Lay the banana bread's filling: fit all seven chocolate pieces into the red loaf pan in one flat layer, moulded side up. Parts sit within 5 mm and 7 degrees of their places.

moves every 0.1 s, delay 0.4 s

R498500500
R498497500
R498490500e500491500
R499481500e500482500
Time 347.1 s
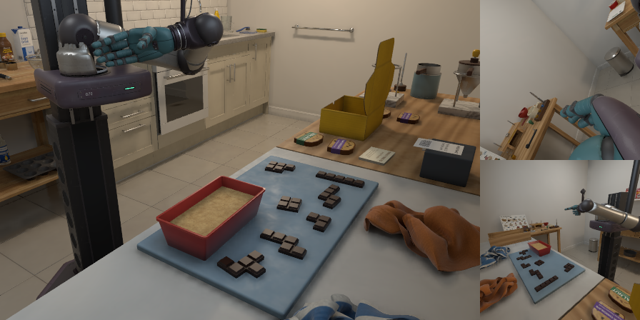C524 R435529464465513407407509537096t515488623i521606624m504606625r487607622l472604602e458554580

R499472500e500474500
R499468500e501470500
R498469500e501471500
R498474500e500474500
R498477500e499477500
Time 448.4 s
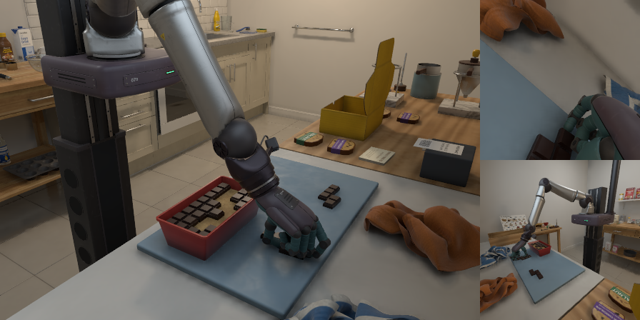C524 R526610393501600500589499454027t516518607i516576607m506544574r490540566l478539559e458483421

R500488500m500500497r500500497l500500498
R499484500
R499481500m500500497r500501497l500501498
R499479500
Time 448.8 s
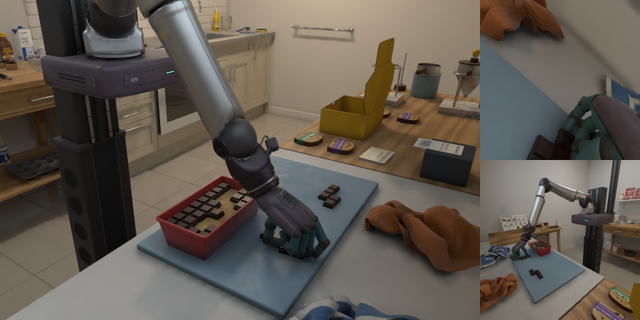C524 R526610393500600500589500454026t516518607i516575607m506544570r490540562l479539556e458483421

R500484501m500500497r500501498l500501498
hold
Rm500501498r499501498l500501498
hold
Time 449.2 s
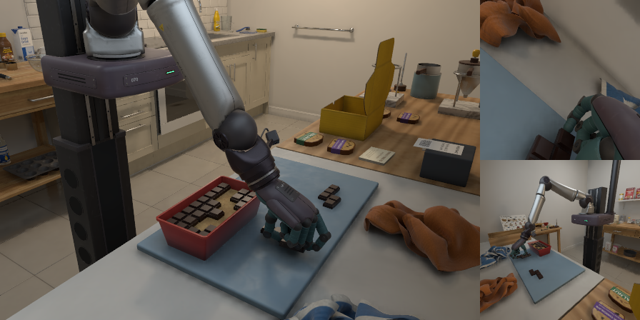C524 R526606393500600500589499454026t516518607i516575607m506544566r490540559l479540554e457479422

hold
hold
hold
R499499500
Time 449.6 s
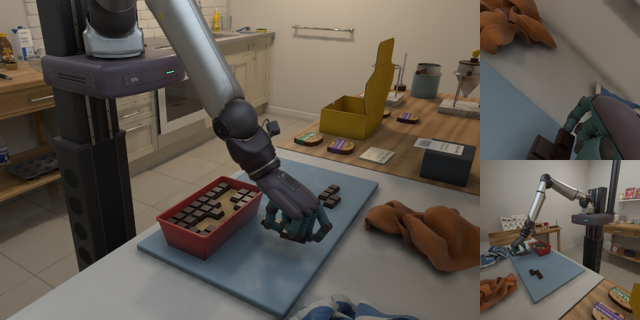C524 R526602393500600500589499454026t516518607i516575607m506545563r490542556l478541551e456476423

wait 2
R496491501501507500500
R493484501501516500500
R485477503501526500500
R478477504500533500500
R471479504500538500500
R467481503500540500500
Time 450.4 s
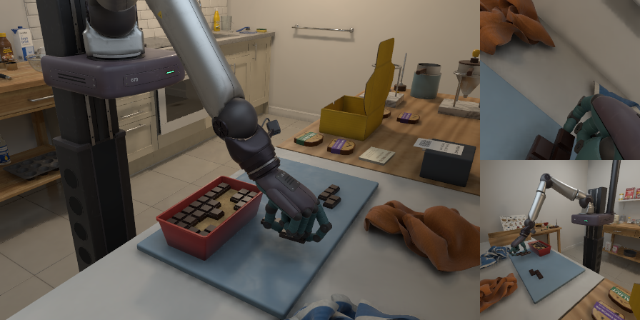C524 R525601393500600500587500451026t516518607i516575607m506545563r490542556l478542551e457476424

R464484504500540500500
R463487504500540500500
R462490505500540500500
R461493505500540500500
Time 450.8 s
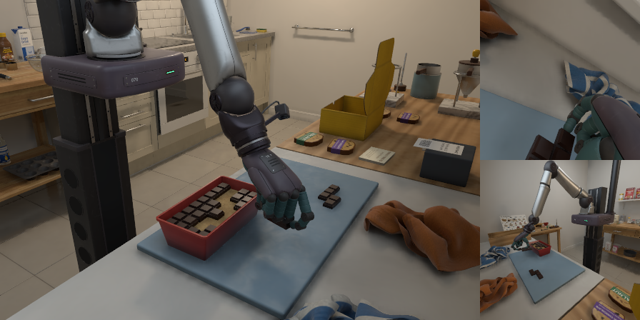C524 R518594394501600501562500422026t516518607i516575607m506545563r490542556l478542551e470464440

R461495505500540500500
R462496504500540500500
R463498504500540500500
R465501504499539500500
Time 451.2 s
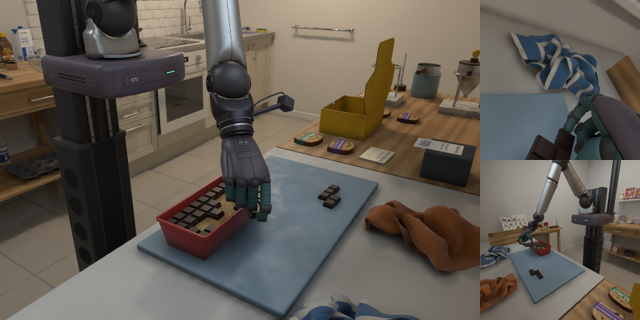C524 R506590396502600501520501402026t516518607i516575607m506545563r490542556l478542551e485461461

R470506504499533500500
R476510503499525500500
R484509501500515500500
hold
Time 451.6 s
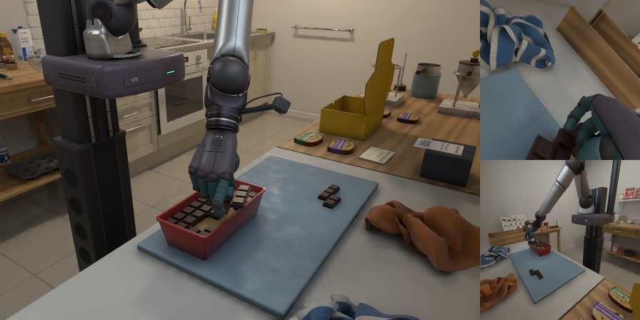C524 R493589397503600501474502404026t516518607i516575607m506545563r490542556l478542551e501474485

hold
hold
hold
hold
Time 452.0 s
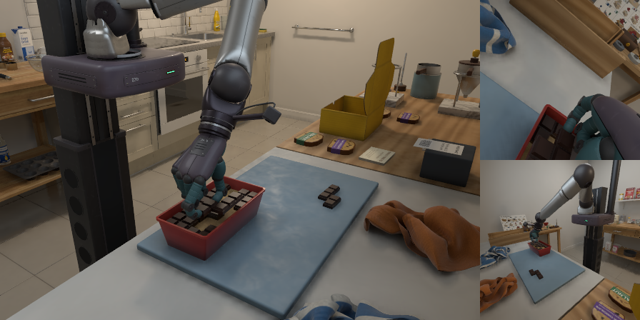C524 R486592398504600499448501415026t516518607i516575607m506545563r490542556l478542551e508491497

hold
R498501499
hold
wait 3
R498503501499501499500
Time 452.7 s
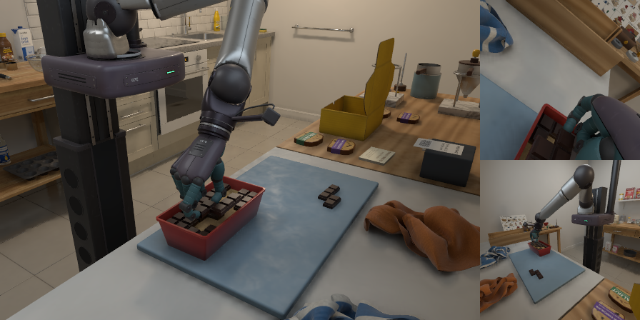C524 R486592398503600499447501415026t516518607i516575607m506545563r490542556l478542551e508492497

R498506502
R498509502
R499510501499500499500
R499509500t500507498i500494499r500501500
R499506500
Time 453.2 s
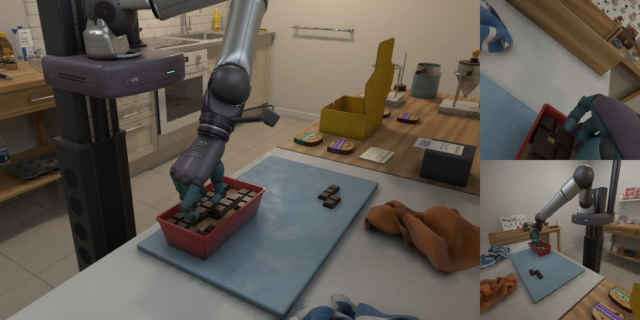C524 R486593398504600498447501415026t516518607i516575607m506545563r490542556l478542551e508492497

R499503500
hold
hold
hold
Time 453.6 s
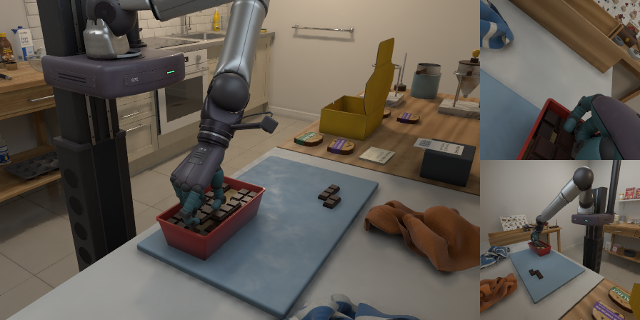C524 R486596399504600497447500415026t516519607i516575608m506545563r490542556l478542551e509494496

Rt501505499i501495499
Rt500502500i500498500
Rt499499500i500501500
Rt499497501i500503500
hold
Ri499503501m500499504r500500503l500499503
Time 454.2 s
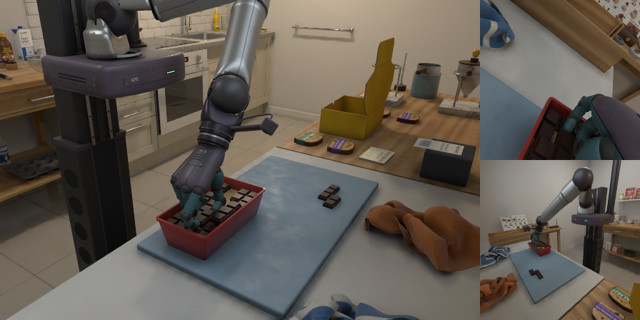C524 R486597399505600497447500415026t516519607i516575608m506545563r490543556l478542551e509494496

Rt500499501m500499506r500499504
R498497500t500499500m500500506r500498507l501498506
R498494500m500500506
R498487500r500499504l501499504
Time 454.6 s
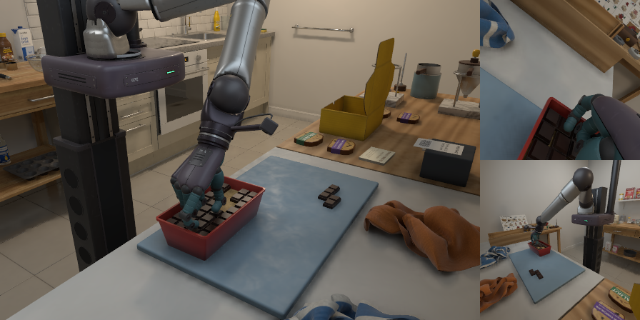C524 R486597399505600497447500415030t516516608i516578608m506545563r490543556l478542551e509494496

R499482500501500501500i500499500m500499503r500500502
R499478499502500503500m500500502r500500502l500500502
R500478499503500504500m500500502
R500484499502500504500
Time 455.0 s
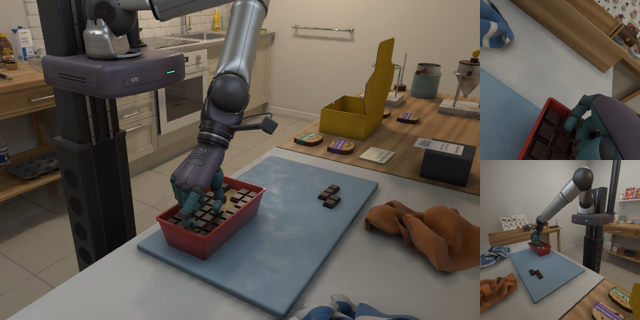C524 R486596399505600497447500415032t516515608i515580609m506544570r490541563l479539557e509494496

hold
R498497500
hold
hold
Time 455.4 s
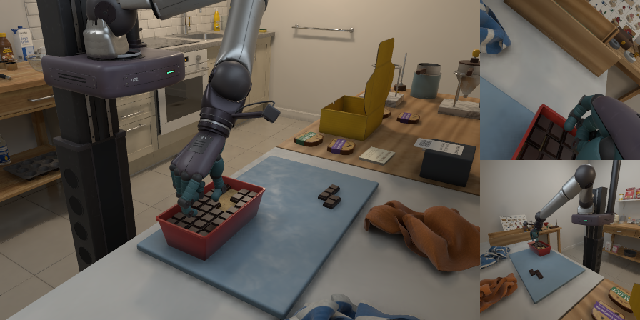C524 R486590399502600499447500415031t516515608i516579609m506544574r490541565l478539559e508491498

R511502507500501499500t500498502i500502502
R526504515
R544506526500502500500i500501501
R554508533500502500500
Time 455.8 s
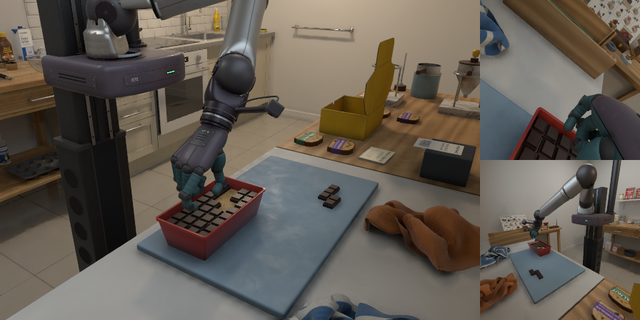C524 R486588399500600500447500415031t516515608i516579609m506544574r490541566l478539560e508492500

R560510537500502500500e497532542
R562512537501502500500e496530536
R563512537501502500500
R563512537501502499500
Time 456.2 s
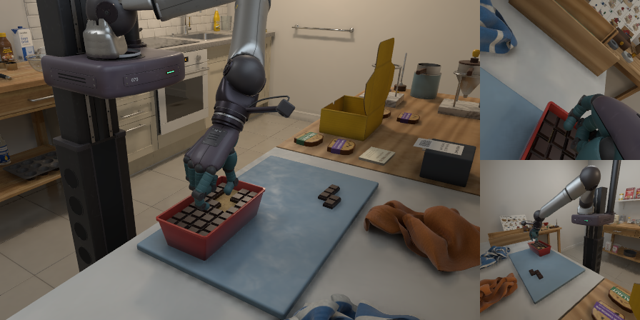C524 R493589403500600500446500416034t516513610i516581611m506544574r490541566l478539560e508495506

R562513537500502499500
R562514537500502499500
R562515537500502500500
R560515536501502500500e500523497
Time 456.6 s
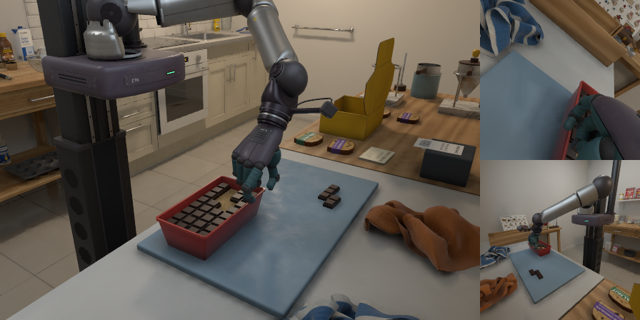C524 R514592415500600500444500417034t516513610i516580611m506544574r490541566l478539560e507506518

R552516532e502525492
R541515525501501499500e502520490
R524511515
R511504507
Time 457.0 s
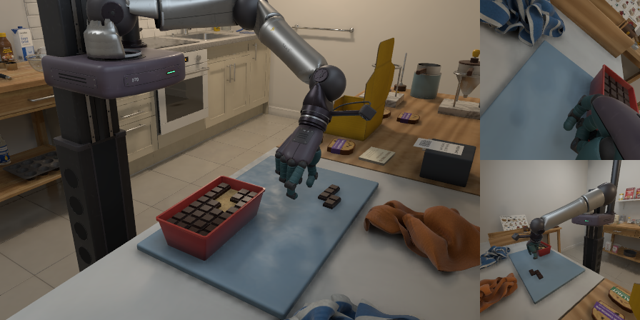C524 R536597428500600500441500419034t516513610i516580611m506544574r490541566l478539560e506513522

hold
R499499500500500500500
hold
hold
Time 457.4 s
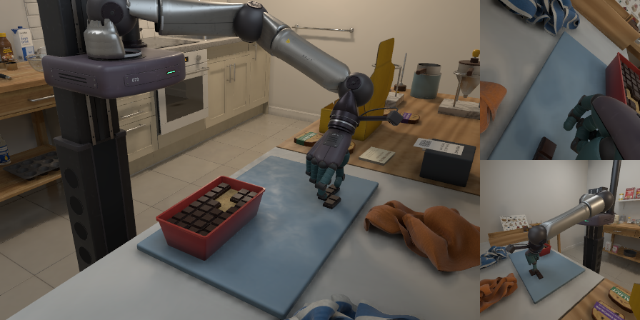C524 R552603437500600500440500420034t516513610i516580611m506544574r490541566l478539560e507520520

R499504499
R499510499
R499515499
R499516499
R499513499
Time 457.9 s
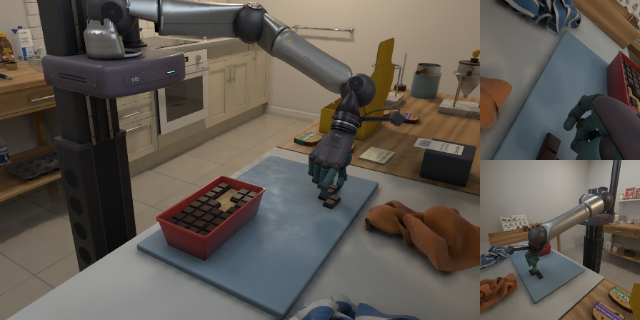C524 R553603438500600500440500420034t516513610i516580611m506544574r490541566l478539560e507520519

R498509499
hold
R499501500
Rt499500500
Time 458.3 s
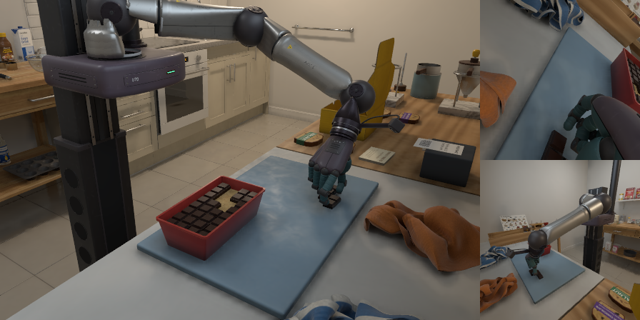C524 R553607438500600500440500420034t516513610i516580611m506544574r490541566l478539560e507523518

hold
hold
R499502500t501505497i501495497
R499503500
R499503500t501505497
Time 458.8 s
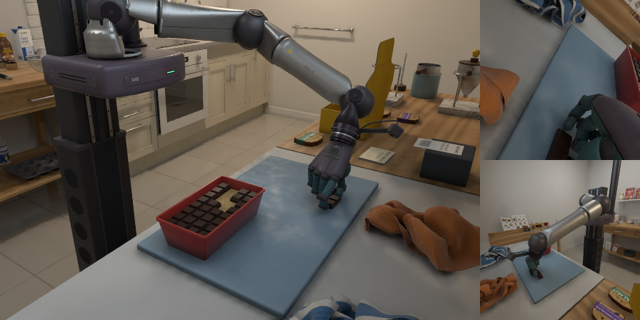C524 R553609437500600500440500420034t515513610i515580610m506544574r490541566l478539560e507524517

Rt500501500
Rt500501500i500496500m500500499
Rt500503500i501494499m500500497r500500498l501500497
Rt500505499i501492498r500500497
R498500500t500506499m500500497
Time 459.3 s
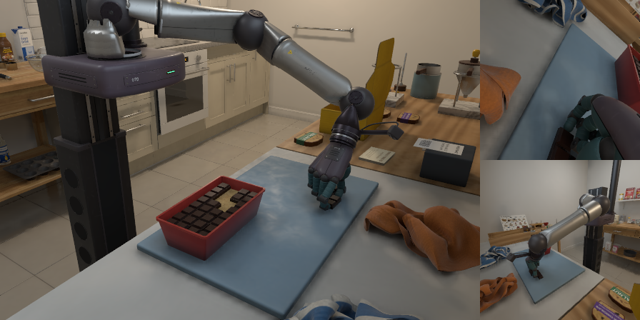C524 R553610437500600500440500420027t516518607i516576607m506544574r490541566l478539560e507524517

R498497500t501507499i501493499m500500497r500500497l501501497
R498493500499500500500m500500497r500500497
R499488500m500500497l500500498
R499484500t500507498i501493498m500500497r500501497l500500498
R498480500
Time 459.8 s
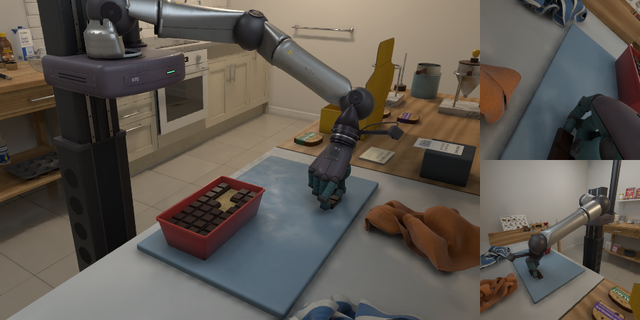C524 R553610437500600500440500420026t516518607i516574607m506544571r490540563l479539557e507525517

R498479499m500500497r500501497l500501498
R498484499
R499491499
Rm500501498r500501499l500501499
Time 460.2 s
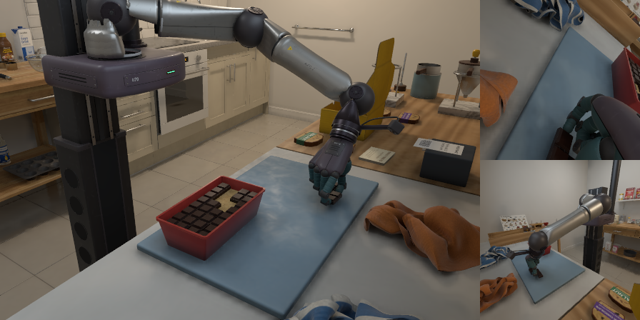C524 R553607438500600499440500420026t516518607i517574608m506544567r490541559l479540554e507523518

R499499500
hold
R496498499
R486494495501499500500
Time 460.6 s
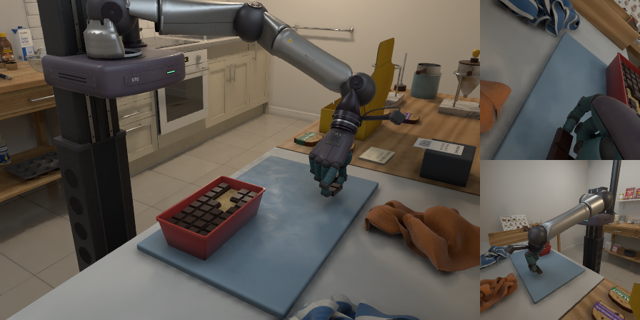C524 R553602437500600499440500420026t516518607i516574608m506544564r490542557l478541552e507519519

R472488489501498501500e497489511
R455483483501497501500e497483514
R443479478501497501500
R435479474501497502500e496474511
R432479473501497502500e497475506
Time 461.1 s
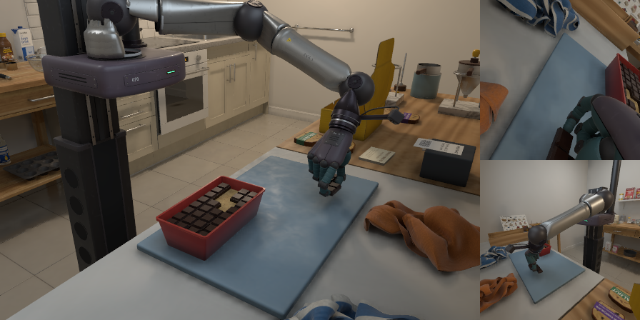C524 R551601437500600500441500420026t516518607i516574608m506545563r490542556l478542551e507519520

R430482473501497502500e498475501
R430483473501498502500e500476494
R430487473501498502500e502477487
R432492473501498502500
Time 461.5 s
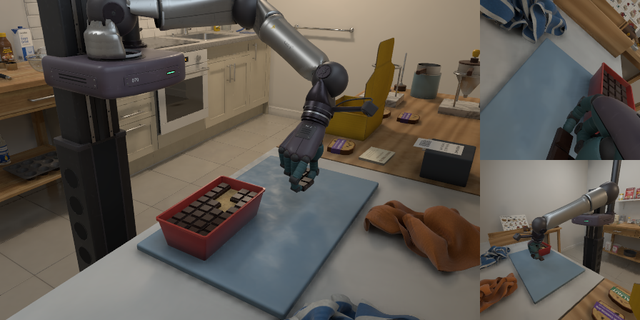C524 R532595429499600501443500418026t516518607i516574608m506545563r490542556l478542551e506511525

R442503478501498502500
R456511484
R474512491500499501500
hold
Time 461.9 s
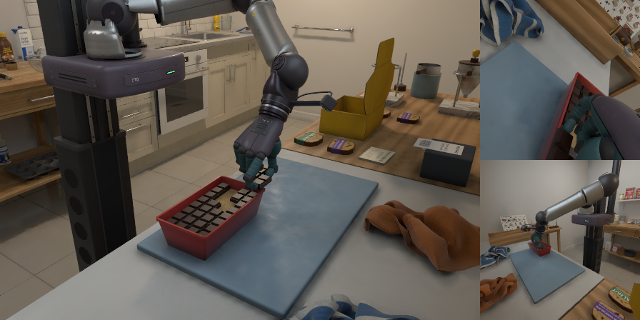C524 R509590420496600503446500416026t516518607i516574608m506545563r490542556l478542551e505502523

hold
hold
hold
R499503498499500499500
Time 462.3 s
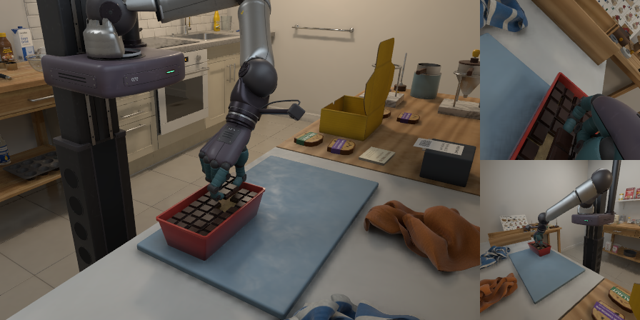C524 R495593415495600504447500415026t516518607i516574608m506545563r490542556l478542551e507498516

R499507498
R499510498499500498500
R499511499
R499509499
R499506500
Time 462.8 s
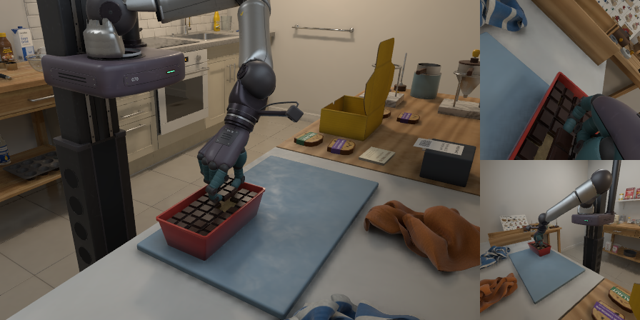C524 R494593415495600503448500415026t516518607i516574608m506545563r490542556l478542551e507499516

R499503500
hold
hold
hold
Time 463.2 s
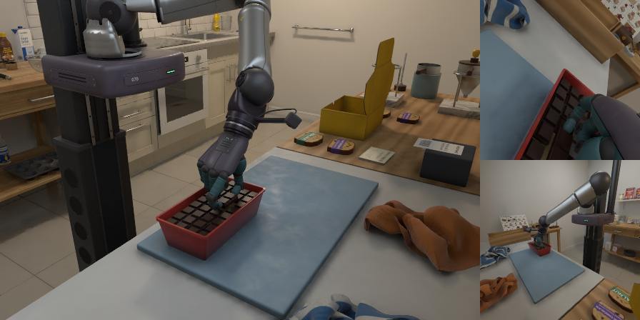C524 R495597414496600502448500415026t516518607i516574608m506545563r490542556l478542551e508501515

hold
R498499501
R498499501501500501500
hold
R499500500
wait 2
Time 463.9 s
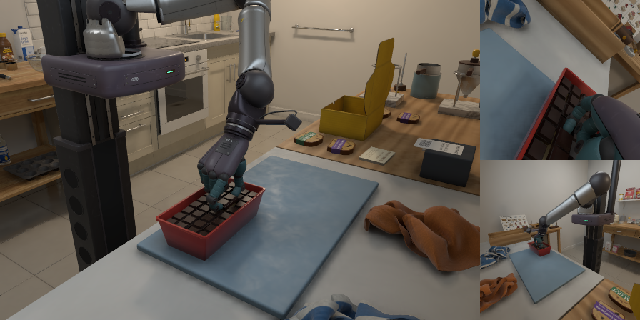C524 R495598414496600502448500415026t516518607i516574608m506545563r490542556l478542551e508501515

Rt499504499i501494499
Rt500502500i500498500
Rt499499500i500501500
Rt500497501i500503500
Rt500496502i500504500
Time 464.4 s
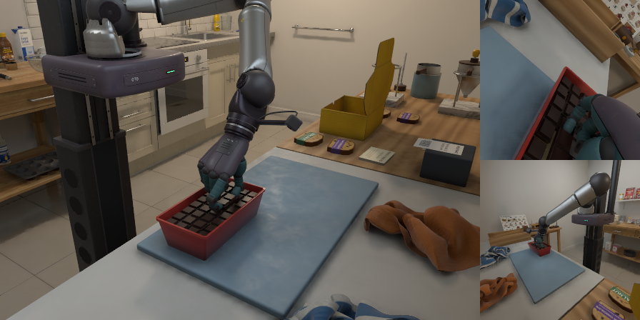C524 R495598415495600503448500415026t516518607i516574608m506545563r490542556l478542551e508501515

hold
hold
hold
Rt500497501
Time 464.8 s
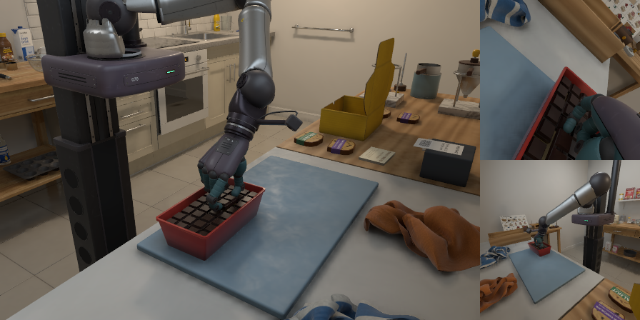C524 R495598415495600503448500415028t516517607i517575608m506545563r490542556l478542551e508501515

R499498500
R499494500
R499484501499500499500t500497501
R498473500498500498500t500500499i499501501m500499502r500499502l500499501
R498466500498500497500t500502499m500499506e493478511
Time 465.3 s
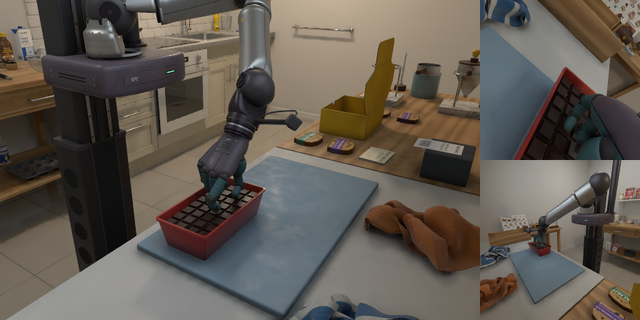C524 R495597415496600503447500415031t516515609i516579608m506545563r490542556l478542551e508501515

R497465500497500496500r500499506l501498505e492478511
R498476500t500501499m500500506r500499504l501499504e494485508
R498487500499500498500m500500506e497492505
Rr500500502l500500502
